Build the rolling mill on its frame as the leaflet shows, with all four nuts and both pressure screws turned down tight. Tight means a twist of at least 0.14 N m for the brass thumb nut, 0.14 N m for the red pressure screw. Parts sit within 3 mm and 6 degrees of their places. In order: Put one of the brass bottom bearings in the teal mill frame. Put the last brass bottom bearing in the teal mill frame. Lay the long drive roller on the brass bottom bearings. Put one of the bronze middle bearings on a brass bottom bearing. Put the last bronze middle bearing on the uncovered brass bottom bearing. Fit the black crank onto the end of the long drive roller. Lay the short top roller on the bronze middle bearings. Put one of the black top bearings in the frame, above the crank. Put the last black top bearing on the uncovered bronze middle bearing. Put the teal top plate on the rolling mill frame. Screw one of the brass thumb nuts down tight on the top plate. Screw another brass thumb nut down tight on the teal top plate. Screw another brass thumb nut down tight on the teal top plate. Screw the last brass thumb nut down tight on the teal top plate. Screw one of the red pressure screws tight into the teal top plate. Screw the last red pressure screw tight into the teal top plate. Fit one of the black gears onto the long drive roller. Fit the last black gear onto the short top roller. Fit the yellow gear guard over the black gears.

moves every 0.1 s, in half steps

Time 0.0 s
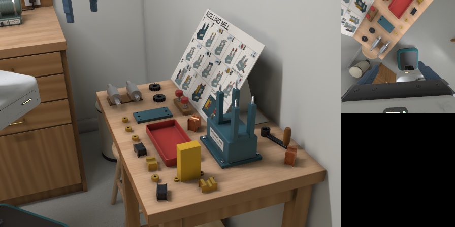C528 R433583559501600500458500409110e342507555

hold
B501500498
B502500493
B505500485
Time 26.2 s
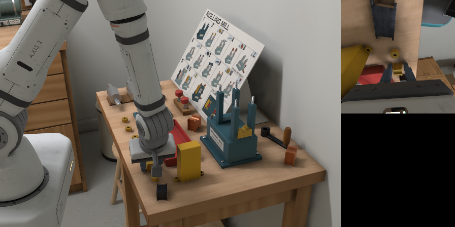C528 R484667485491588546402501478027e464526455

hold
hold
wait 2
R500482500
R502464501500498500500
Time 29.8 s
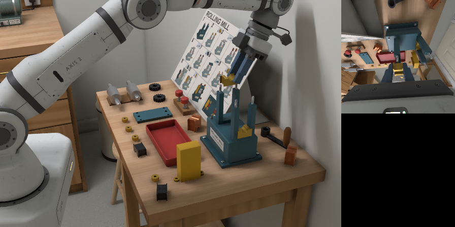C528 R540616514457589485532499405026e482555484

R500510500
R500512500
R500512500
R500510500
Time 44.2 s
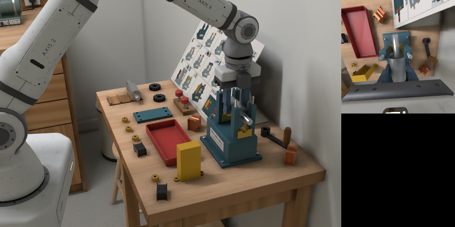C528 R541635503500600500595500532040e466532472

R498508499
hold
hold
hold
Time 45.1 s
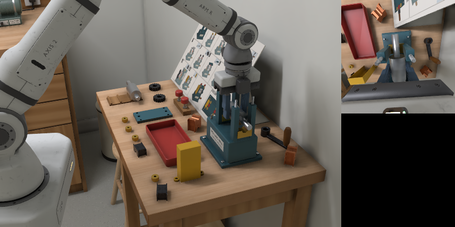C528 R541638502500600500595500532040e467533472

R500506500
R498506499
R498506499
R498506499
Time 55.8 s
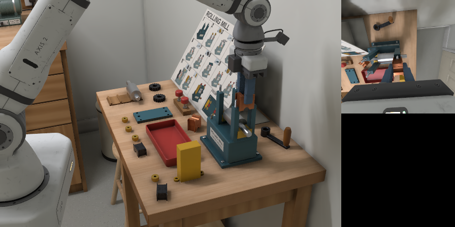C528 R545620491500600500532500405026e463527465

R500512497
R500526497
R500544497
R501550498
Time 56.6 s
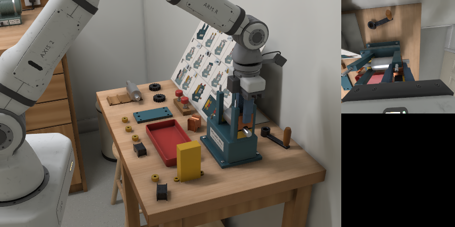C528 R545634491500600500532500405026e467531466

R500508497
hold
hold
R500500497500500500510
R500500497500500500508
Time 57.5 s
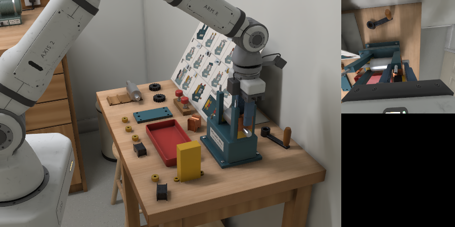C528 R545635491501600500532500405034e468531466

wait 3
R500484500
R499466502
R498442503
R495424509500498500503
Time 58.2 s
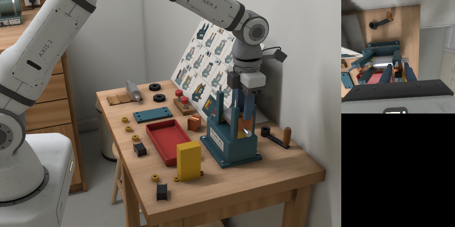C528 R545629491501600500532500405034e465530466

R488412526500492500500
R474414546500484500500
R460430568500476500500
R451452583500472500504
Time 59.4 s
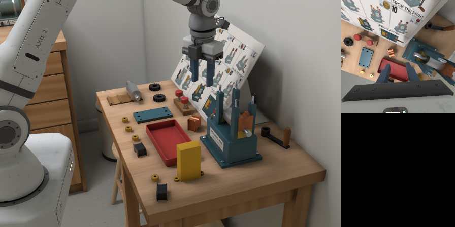C528 R520628532501600500575500434044e453527483

R475600532500474500500
R482594524500480500500
R487584513500488500500
R492568507503494500500
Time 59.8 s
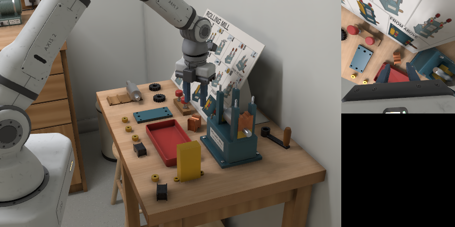C528 R516645537500600499584499445044e458534490

R497548500
R498532499
R500516500500500500500
hold
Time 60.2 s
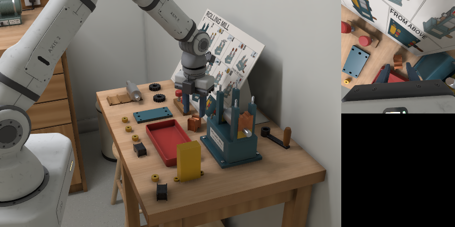C528 R515655537500600501585500447044e460537492

hold
hold
R500510500
R500520500
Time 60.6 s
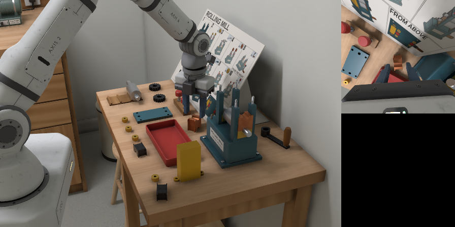C528 R515656537501600501585500447044e461537492

R500528500
R500530500
R500526500
R500518500
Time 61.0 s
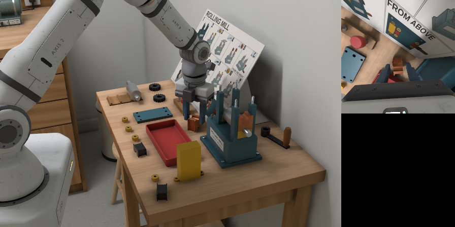C528 R516662537500600500585500447044e463540494

R500510500
hold
hold
R500498500500500500460
R500498500500500500460
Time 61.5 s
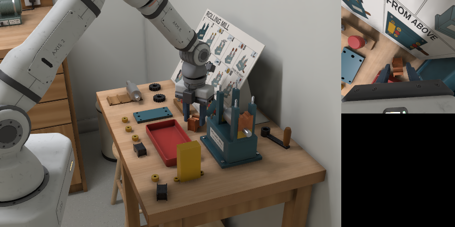C528 R516663537500600500585500447044e463541494

R500498500500500500460
R500500500500500500460
hold
hold
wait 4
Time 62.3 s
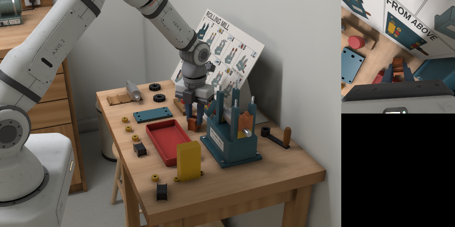C528 R516663537501600500585500447026e463541494

R500484500
R500464500
R507436501500506500500
R516414499500512500500
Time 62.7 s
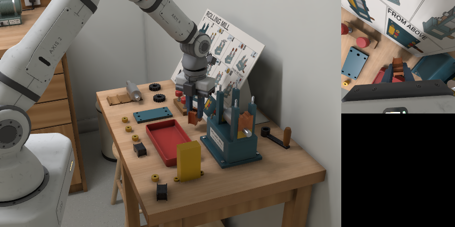C528 R516654537500600500583500445026e461538492

R532398495500524500500
R543394487500534500500
R547394478500540500500
R547394468500542500500
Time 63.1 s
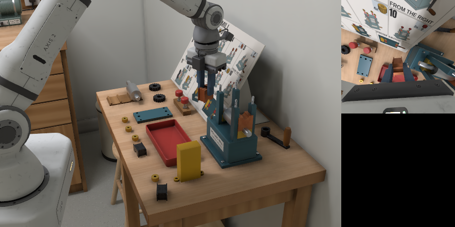C528 R525633534500600500568500427026e458532486

R545396459500544500500
R541398451498544499500
R537406445498540499500
R533416442500536500500
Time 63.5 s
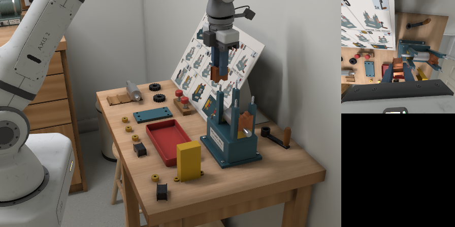C528 R533613524501600500544500410026e457528479

R527434442500528500500
R521454450500520500500
R514484463500510500500
R508510473500504500500
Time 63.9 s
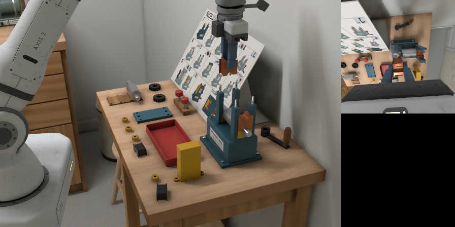C528 R537606515501600500532500405026e456526473

R504526485
R501526496
R498516499
hold
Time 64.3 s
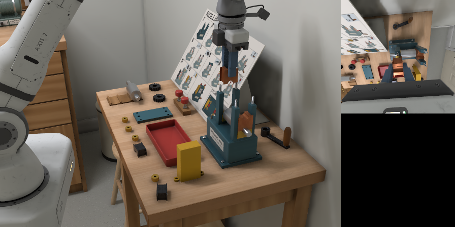C528 R537611513501600500532500405026e458526473

hold
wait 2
R499500502
R500504503500502500500
R500508503
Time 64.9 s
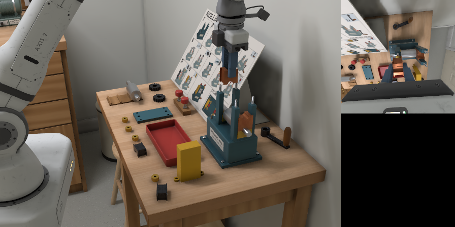C528 R537612514501600500531500405026e458526473

R500510500
R498510499
R498510499
R500510500
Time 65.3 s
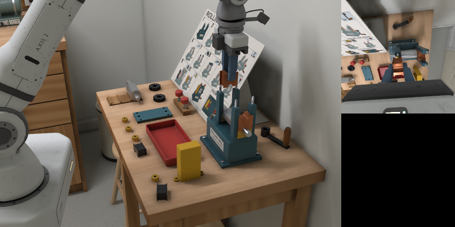C528 R537614514501600500531500405026e458527474

R500510500
R498510499
R498510499
R500510500
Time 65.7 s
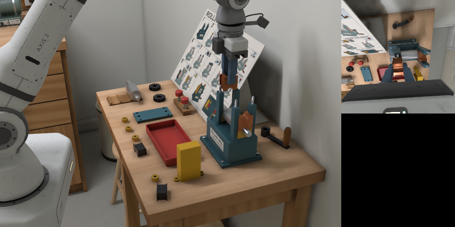C528 R537617514501600500531500405026e459527474

R500510500
R500508500
R498508499
R499506502
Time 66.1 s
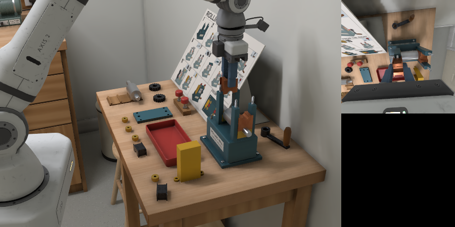C528 R537619514501600500531500405026e460528474

R499504502
hold
hold
R499510502500498500500
R497526500
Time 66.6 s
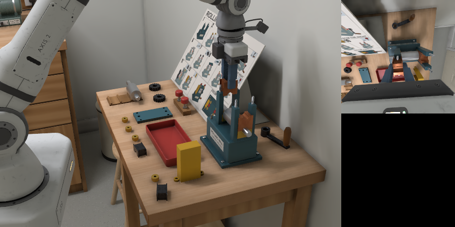C528 R537621514501600500532499405026e460528475

R499544502
R499552502
R499550502
R499542502
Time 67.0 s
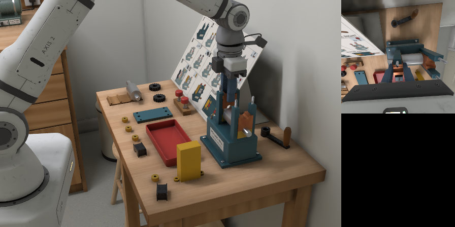C528 R537631514501600500532499405026e463531476

R499528502
R499520502
hold
hold
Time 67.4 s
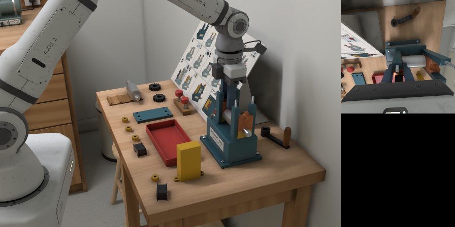C528 R537635514501600500532500405026e464532477

hold
R499500502500500500510
R499500502500500500508
hold
hold
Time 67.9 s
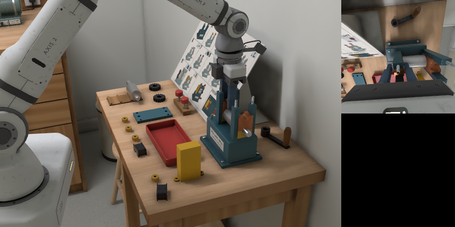C528 R537635514501600500532500405034e464532477

hold
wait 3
R500484500
R500466500
R504444501500498500500
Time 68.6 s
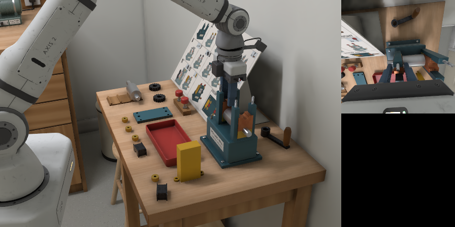C528 R537632514501600500532500405034e463531476

R510434503500492500503
R531436512500476500500
R551450519500458500506
R572484525499436502500
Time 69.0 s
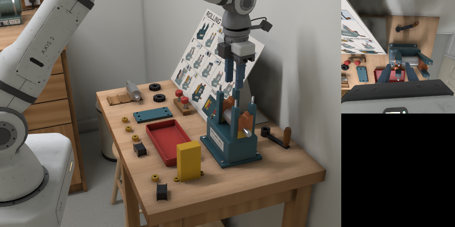C528 R543619516501600500547500412040e464532476

R581518530499420502504
R579554528500408500500
R572576525501402498500
R560592521501398498500
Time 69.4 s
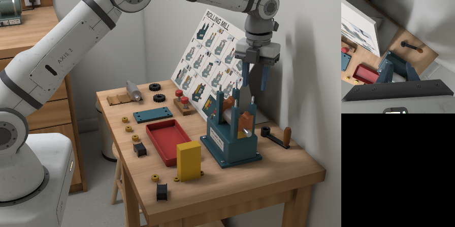C528 R558627521500600500589500454044e477547482

R551600519500398500500
R539604515500406500500
R530600510501418498500
R519586508501444498500
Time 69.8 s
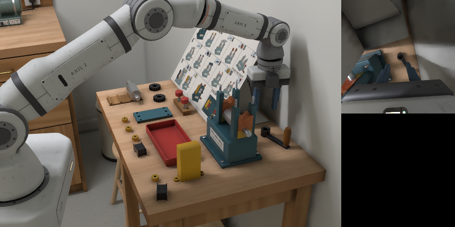C528 R567647525500600500598500518044e486564486

R512570504501468498500
R506550502
R500532500
R500514500
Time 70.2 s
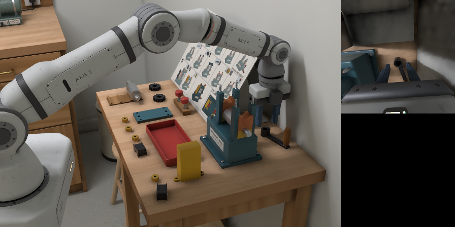C528 R569659525501600500595499532044e489571487

R500504500500500500500
hold
hold
hold
R500510500
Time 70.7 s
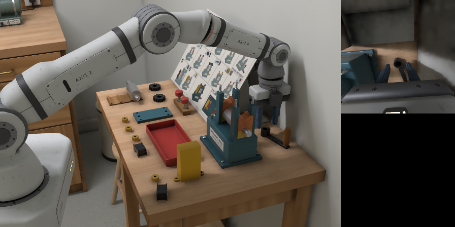C528 R569659525501600500595499532044e489571487

R500520500
R500530500
R500532500
R500526500
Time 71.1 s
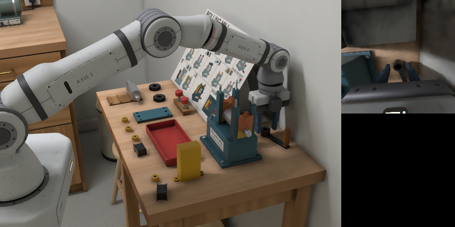C528 R569665525500600500595500532044e490574488

R500518500
R498510499
hold
hold
